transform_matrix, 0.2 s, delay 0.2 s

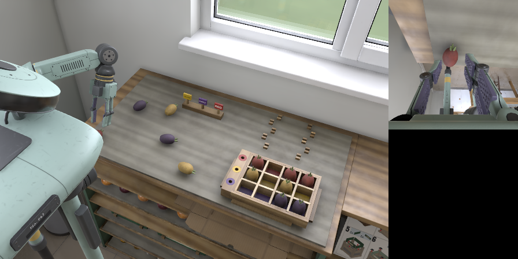R 522 134 87, -47 -4 -88, 8 -100 0, 44. Base. Camera -210 -618 1014, 64 31 -70, 44 -90 0
matrix: 0.880 0.082 -0.467 0.522 0.072 -0.997 -0.039 0.134 -0.469 0.001 -0.883 0.087; gripper: 0.044
base: 0.000 0.000 0.000

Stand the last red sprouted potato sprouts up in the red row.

matrix: 0.881 0.073 -0.468 0.515 0.064 -0.997 -0.035 0.138 -0.469 0.001 -0.883 0.047; gripper: 0.050
